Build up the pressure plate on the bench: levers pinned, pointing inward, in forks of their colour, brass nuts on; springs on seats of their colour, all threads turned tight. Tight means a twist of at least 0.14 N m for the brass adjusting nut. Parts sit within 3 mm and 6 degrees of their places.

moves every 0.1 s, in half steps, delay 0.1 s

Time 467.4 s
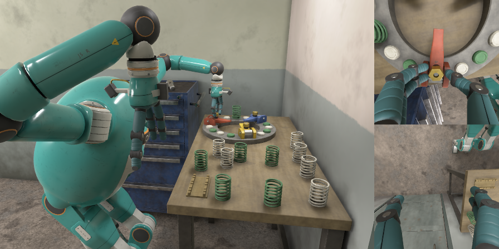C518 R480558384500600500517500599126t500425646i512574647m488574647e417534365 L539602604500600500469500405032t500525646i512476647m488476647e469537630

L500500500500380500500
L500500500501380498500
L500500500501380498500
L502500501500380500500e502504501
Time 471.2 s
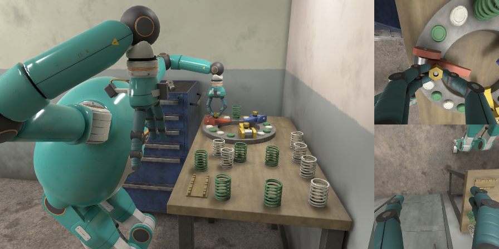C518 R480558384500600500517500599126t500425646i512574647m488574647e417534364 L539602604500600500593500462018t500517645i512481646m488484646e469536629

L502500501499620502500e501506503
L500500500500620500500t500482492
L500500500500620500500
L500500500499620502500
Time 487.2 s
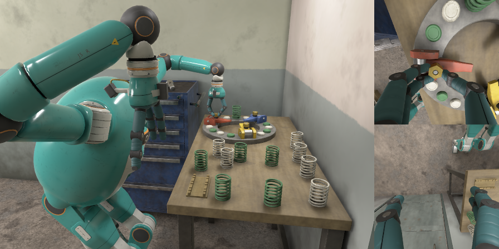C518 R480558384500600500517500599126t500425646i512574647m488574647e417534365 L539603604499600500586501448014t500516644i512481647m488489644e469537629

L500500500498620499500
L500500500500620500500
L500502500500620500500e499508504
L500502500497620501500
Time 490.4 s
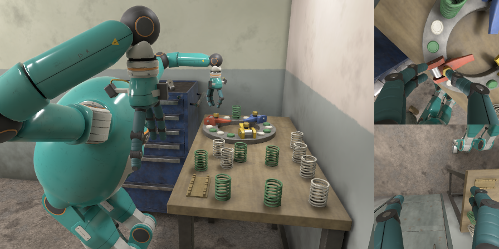C518 R480558384500600500517500599126t500425646i512574647m488574647e417534364 L538593614500600500566500425034t500526646i512475647m488475647e465536630

L498526516500430500500
L500520506500460500500
L501508503500486500500
hold
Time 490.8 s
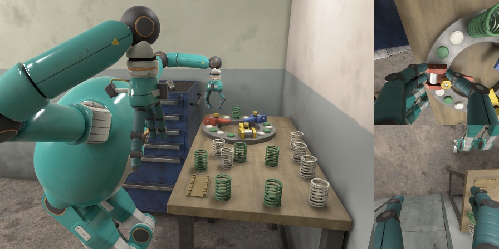C518 R480558384500600500517500599126t500425646i512574647m488574647e417534364 L537596617500600500591500458034t500526646i512475647m488475647e464534630

hold
L493490480t500495500i500505500m500504500
L484482458m500505500
L474484426t500494500i500505500m500505500
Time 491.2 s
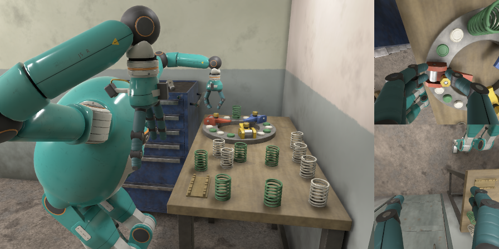C518 R480558384500600500517500599126t500425646i512574647m488574647e417534364 L536595615500600500591500458031t500524646i512477647m488476647e463534630

L464498403t500494500i500506500m500505500e497502501
L464520403i500505500m500505500e506508502
L470542420t500496499i500503499m500503499
L482548451t500487495i500510497m500510497
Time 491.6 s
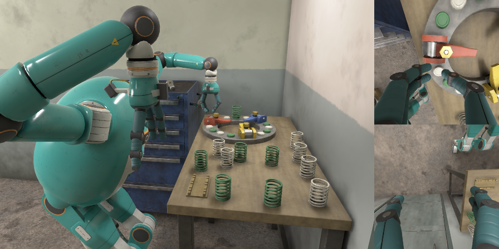C518 R480558384500600500517500599126t500425646i512574647m488574647e417534364 L529597596500600501591500458018t500518646i512483647m488482647e463534630

L491542479t500499500i500501500m500502500
L498524495t500502501m500500501
hold
hold
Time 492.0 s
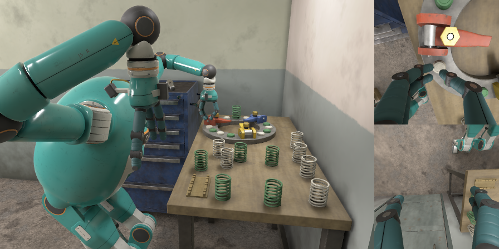C518 R480558384500600500517500599126t500425646i512574647m488574647e417534365 L528604591500600500591500458012t500515645i512485646m488485646e465535630

hold
hold
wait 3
L502510501
L499520502
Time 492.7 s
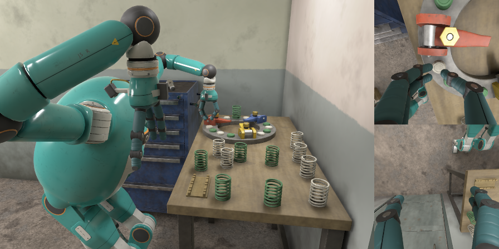C518 R480558384500600500517500599126t500425646i512574647m488574647e417534364 L528604591500600500591500458015t500517645i512484647m488484647e465535630

L499524502
L499522502
L500518500
L500514500
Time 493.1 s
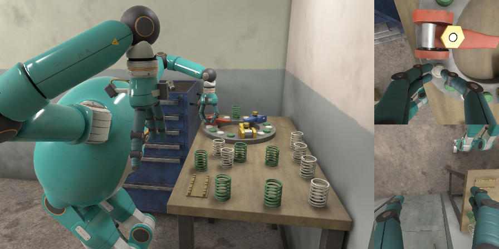C518 R480558384500600500517500599126t500425646i512574647m488574647e417534364 L528609591500600500591500458015t500517645i512484647m488484647e465535630

L501508503
L504502508
L504500508
L502500507
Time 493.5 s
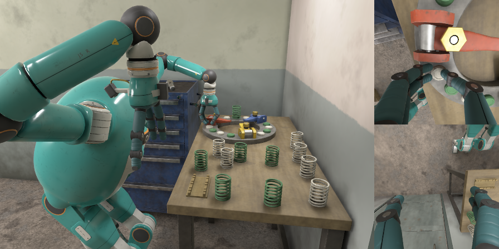C518 R480558384500600500517500599126t500425646i512574647m488574647e417534364 L528610592500600500591500458015t500517645i512484647m488484647e466535630

L502500505
hold
hold
hold
L498492495t500509500i500492500m500492500
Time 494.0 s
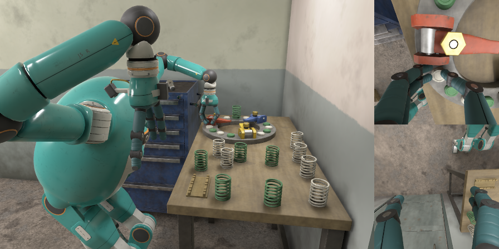C518 R480558384500600500517500599126t500425646i512574647m488574647e417534364 L529610593500600500591500458015t500517645i512484647m488484647e466535630

L497484490500502500500t500517500i500483500m500483500
L498480478500506500500t500520500i500480500m500480500
L501478462500512500500
L504478433500522500500
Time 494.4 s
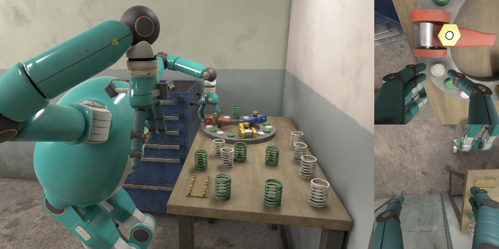C518 R480558384500600500517500599126t500425646i512574647m488574647e417534364 L528607590500600500589500455047t500533646i512469647m488469647e466535630

L505480408500530500500
L506482393500538500500
L506484387500542500500
L505484384500544500500e603532460
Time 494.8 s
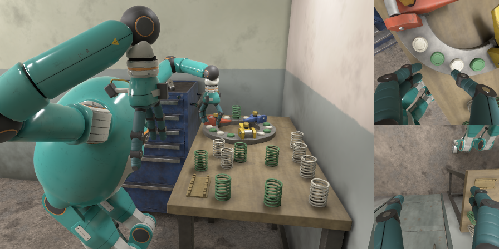C518 R480558384500600500517500599126t500425646i512574647m488574647e417534364 L529603570500600501576500435057t500538646i512464647m488464647e479540628

L505486384500546500500
L507486385500548500500
L507488385497546501500
L506488382497544501500
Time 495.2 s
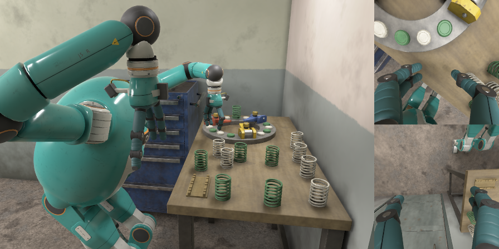C518 R480558384500600500517500599126t500425646i512574647m488574647e417534364 L531599544500600501549501413057t500538646i512464647m488464647e502547616

L505490384500542500500e583514405
L505492397500536500500e565506411
L503498413500530500500e549508422
L502506437498520499500e531510445
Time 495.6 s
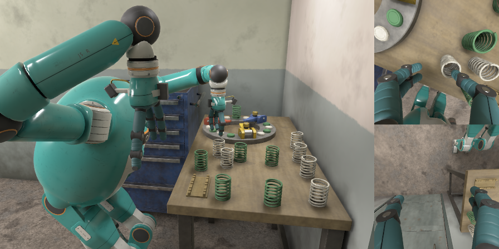C518 R480558384500600500517500599126t500425646i512574647m488574647e417534364 L532597521500600501522501402057t500538646i512464647m488464647e520551596

L502508460498512499500
L501506481
hold
hold
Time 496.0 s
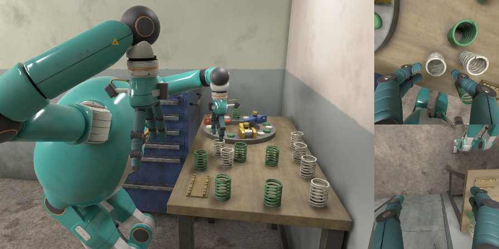C518 R480558384500600500517500599126t500425646i512574647m488574647e417534364 L532599513500600501514501401057t500538646i512464647m488464647e525552587

hold
L501512503t500497500i500502500m500502500
L503524503t500488498i500509499m500509499
L501532503t500495499i500504499m500504499
L499534502t500486497i500512498m500512498
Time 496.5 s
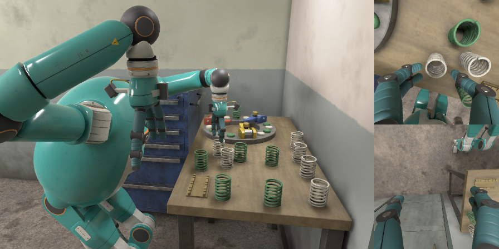C518 R480558384500600500517500599126t500425646i512574647m488574647e417534364 L532601514500600500514500401052t500535645i512466647m488466646e525553587

L499528502t500505501i500497501m500497501
L499522502t500505501
Lt500507501i500496501m500495501
Lt500504501
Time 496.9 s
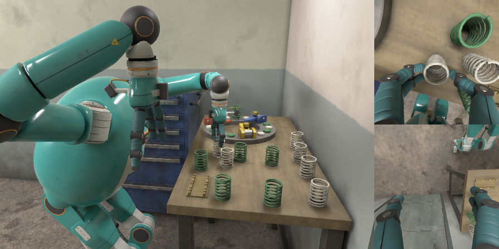C518 R480558384500600500517500599126t500425646i512574647m488574647e417534364 L532607514500600500514500401048t500533645i512468647m488468647e525557588

L501500498t500501500i500499500m500499500
Lt500499500
hold
hold
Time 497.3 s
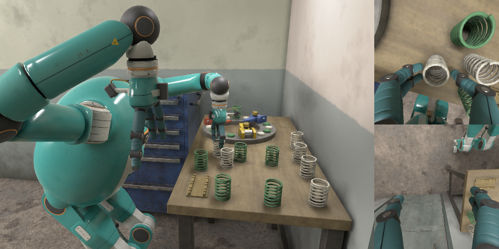C518 R480558384500600500517500599126t500425646i512574647m488574647e417534364 L532608514500600500514500401053t500536646i512466647m488466647e525557588

Lt500495500i500505500m500505500
hold
Lt500495500i500505500m500505500
Lt500497499i500503499m500502499
Lt500485496i500512497m500511497
Lt500473490i500522494m500521494
L501494509500498500500t500469487i500525492m500524492
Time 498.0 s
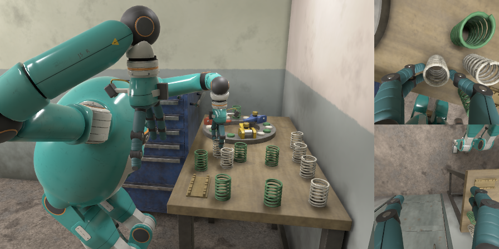C518 R480558384500600500517500599126t500425646i512574647m488574647e417534364 L532608514500600500514500401042t500530645i512470646m488471646e525557588

L499482525500494500500t500470488i500525492m500524493
L498472551500488500500t500473490i500523493m500522494
L496468578500478500500t500475491i500522493m500520494
L497466599499472502500t500476492i500521494m500519495
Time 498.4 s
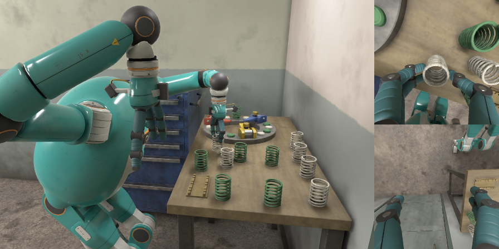C518 R480558384500600500517500599126t500425646i512574647m488574647e417534364 L532604522500600500520500402041t500529645i512471646m488472646e522555593

L495468609499468502500t500477492e422462593
L496470612500464500500t500477493i500520495m500518495
L496470614502464501500t500478493
L496470614502464501500i500519495
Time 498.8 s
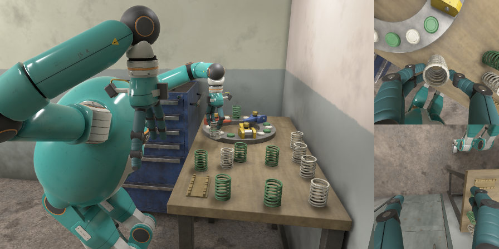C518 R480558384500600500517500599126t500425646i512574647m488574647e417534365 L531597545500600499544499410041t500529645i512471646m488472646e506548613

L496472614502462501500t500478493m500517496
L496476614502464501500
L496480614502466501500t500479494i500518495
L496494607502468501500
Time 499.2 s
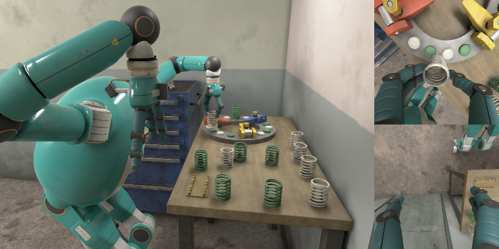C518 R480558384500600500517500599126t500425646i512574647m488574647e417534365 L530592570500600500567500426041t500529645i512471647m488472646e484541626

L496510595502472501500
L496522567500480500500t500480494i500517496m500515496
L499528536500488500500t500481494
L499524515502494501500i500516496m500514497
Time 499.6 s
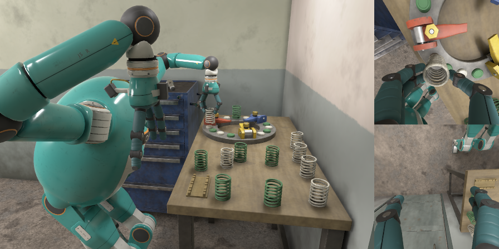C518 R480558384500600500517500598126t500425646i512574647m488574647e417534365 L529594587499600500579500438041t500530645i512471647m488472646e468536629

L500512504t500482495
L500502500i500515496
hold
Lm500513496
hold
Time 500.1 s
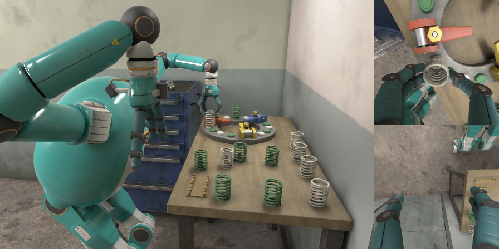C518 R480558384500600500517500599126t500425646i512574647m488574647e417534364 L529597589499600500580501441041t500530645i512471647m488472647e467535629

hold
L499498497
hold
hold
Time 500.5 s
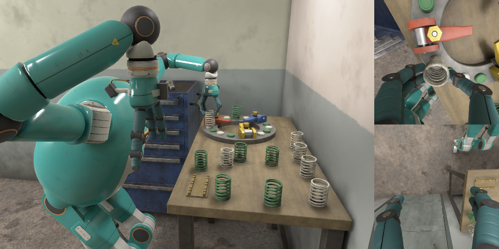C518 R480558384500600500517500599126t500425646i512574647m488574647e417534364 L529597589499600500580501441041t500530645i512471647m488472646e467535629

hold
L498510499501498498500
L496520499
L498520499
L500514500
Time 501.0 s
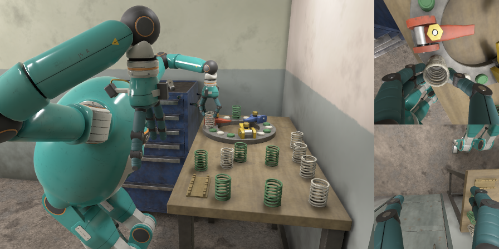C518 R480558384500600500517500599126t500425646i512574647m488574647e417534364 L529599589500600501581501441041t500530645i512471647m488472646e467535629

L500508500
hold
hold
L500502500t500491498i500508499m500507499
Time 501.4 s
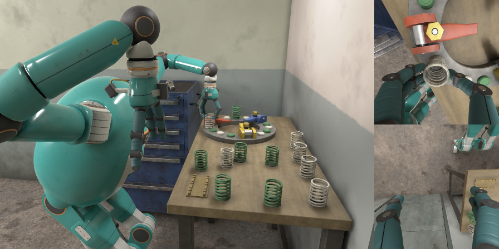C518 R480558384500600500517500599126t500425646i512574647m488574647e417534365 L529601589500600501581500441043t500531645i512470647m488471647e467535629

Lt500499500i500501500m500501500
Lt500502500i500498500m500499500
Lt500503500i500497500m500497500
L500498500t500503500i500496500m500496500
L500492500t500505500i500495500m500494500
L500474500
L500458496
L501448464
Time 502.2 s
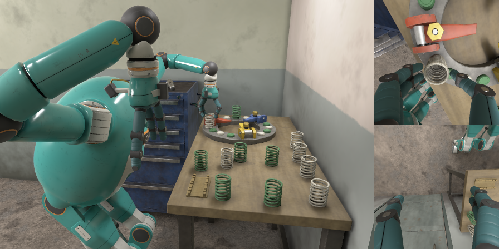C518 R480558384500600500517500599126t500425646i512574647m488574647e417534364 L529599589500600501581501441053t500536645i512465647m488466646e467535629

L500448425500498500500t500501500m500499500
L501464396
L499486378e606530469
L499500371500498500500
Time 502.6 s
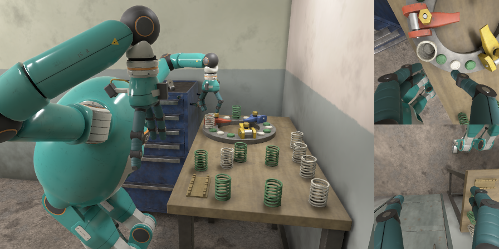C518 R480558384500600500517500599126t500425646i512574647m488574647e417534364 L529589575500600501581500442056t500537645i512464647m488464646e477538628

L499504371
L499508371497498501500
L499508371
L499508371498498499500e597516402
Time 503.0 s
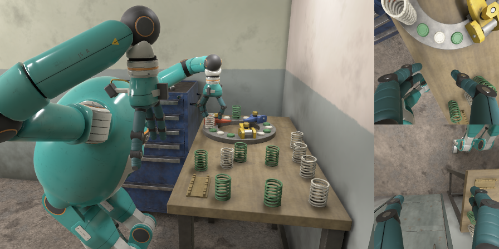C518 R480558384500600500517500599126t500425646i512574647m488574647e417534364 L529589547500600501582501443056t500537645i512464647m488464646e503545615

L500508370e585508393
L498506369498498499500
L497506371
L499506371498498499500
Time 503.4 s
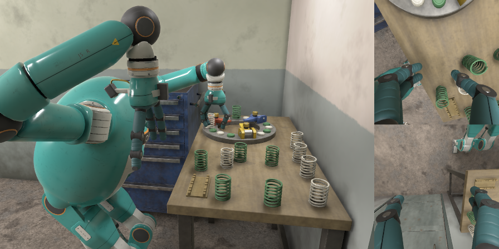C518 R480558384500600500517500599126t500425646i512574647m488574647e417534364 L528591519500600501583500444056t500537645i512464647m488464646e522548591

L499508371
L499508371498498499500
L498508373
L498506373498498499500
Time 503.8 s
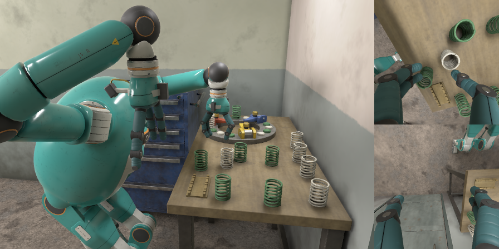C518 R480558384500600500517500599126t500425646i512574647m488574647e417534364 L528592491500600501584500445056t500537645i512464647m488464646e531549563

L499506371
L499508371498498499500
L498510373
L499512382
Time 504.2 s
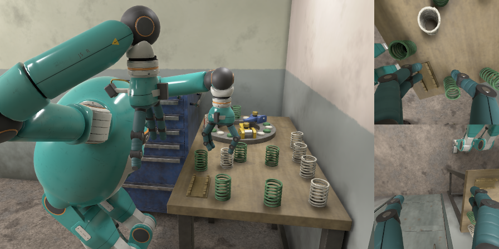C518 R480558384500600500517500599126t500425646i512574647m488574647e417534364 L528594463500600501584501446056t500537645i512464647m488464646e529549536

L500514397
L500516425
L501516453496498499500
L501508479
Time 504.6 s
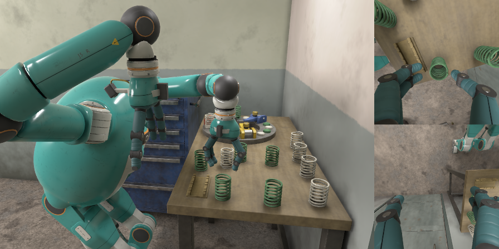C518 R480558384500600500517500599126t500425646i512574647m488574647e417534364 L528597441500600501585501447056t500537645i512464647m488464646e520549514

L502502494
hold
hold
L497514501500502500500i500501500
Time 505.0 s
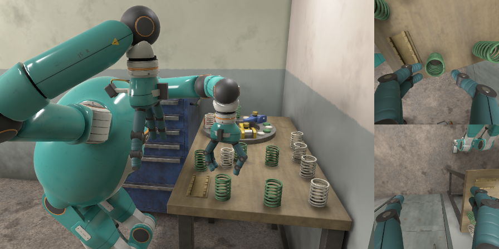C518 R480558384500600500517500599126t500425646i512574647m488574647e417534365 L528598438500600499585499447056t500537645i512464647m488464646e519550512

L494526500t500494499i500505499m500505499
L496534500t500498500i500502500m500502500
L498536499502500501500t500491499i500507499m500507499
L500530500t500501501i500499501m500500501
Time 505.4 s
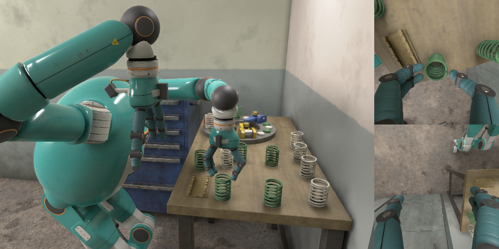C518 R480558384500600500517500599126t500425646i512574647m488574647e417534365 L527604438500600500585499447050t500534645i512467646m488467646e520552512

L500520500i500499500
L500510500
L500504500
Lm500499500
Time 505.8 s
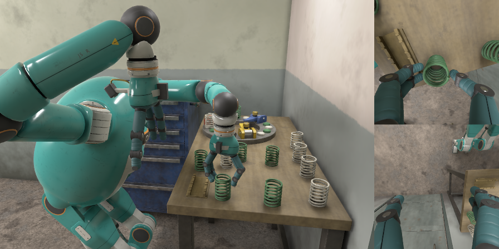C518 R480558384500600500517500599126t500425646i512574647m488574647e417534364 L527607438500600500585500447051t500535646i512467647m488467647e520555512

hold
Lt500495500i500504500m500505500
Li500505500
Lt500494500
Lt500494499i500504500m500504499
Lt500481494i500513497m500514496
Lt500471489i500522494m500522493
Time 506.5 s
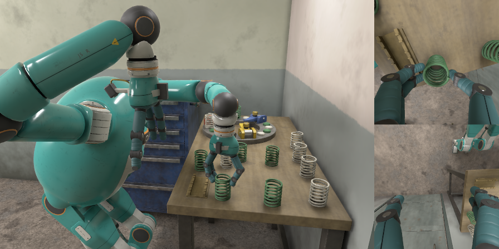C518 R480558384500600500517500599126t500425646i512574647m488574647e417534364 L527608438500600500585500447044t500531646i512469647m488470647e520555512

L499496502t500474490i500521494m500520494
L499478502500498500500t500476492
L500454506500496500500t500479493i500518495m500518495
L502426522500492500500t500481494i500517496m500517496
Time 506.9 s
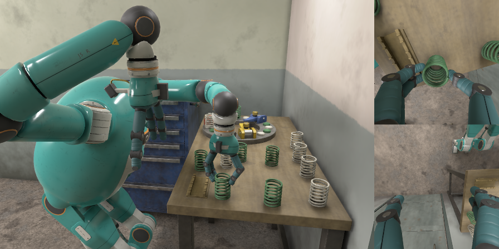C518 R480558384500600500517500599126t500425646i512574647m488574647e417534364 L527606438500600500585500447041t500528645i512470646m488471646e520554512

L503406544500490500500t500482494i500516496m500516496
L505414572500488500500t500482495m500515496
L504436598500486500500t500483495i500515496
L506462614500486500500e534470615
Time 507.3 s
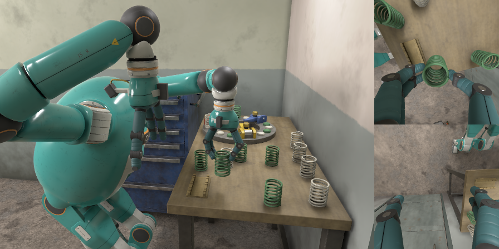C518 R480558384500600500517500599126t500425646i512574647m488574647e417534365 L527589447500600500588500453041t500529645i512470647m488471646e523545521

L506484622499484502500e527472621
L504500625501484503500e519484627
L504506625501484503500
L506508626501484503500
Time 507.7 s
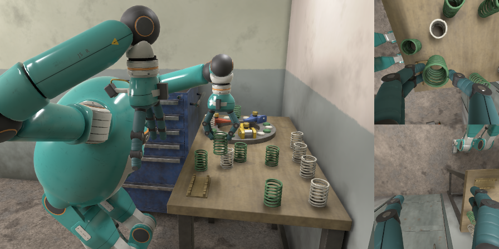C518 R480558384500600500517500599126t500425646i512574647m488574647e417534365 L529584473501600499593499464041t500529645i512470646m488471646e529540547

L507506624502484501500
L507508624502482501500
L505508624502482501500
L505508624502484501500
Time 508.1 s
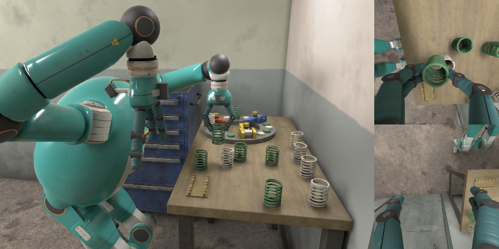C518 R480558384500600500517500599126t500425646i512574647m488574647e417534365 L530586500500600500597500476041t500529645i512470646m488471646e527541574

L505506624501484503500e446498616
L505506624501484503500
L505506624502484501500
L505506624502484501500
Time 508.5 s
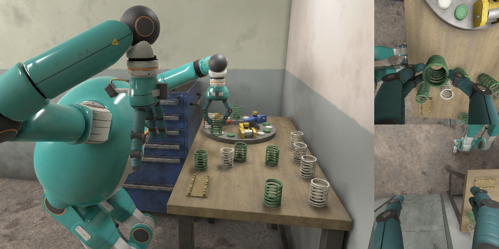C518 R480558384500600500517500599126t500425646i512574647m488574647e417534365 L531587527500600500599500488041t500529645i512470646m488471646e516542599

L507506622500484500500
L507510622500486500500
L506514622502488501500
L503518610502488501500
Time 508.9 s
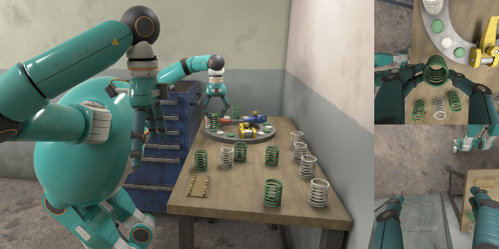C518 R480558384500600500517500599126t500425646i512574647m488574647e417534365 L532590554500600499600500500041t500529645i512470646m488471646e496542619

L503524593502490501500
L503528561502492501500
L503528533
L501516513501498498500
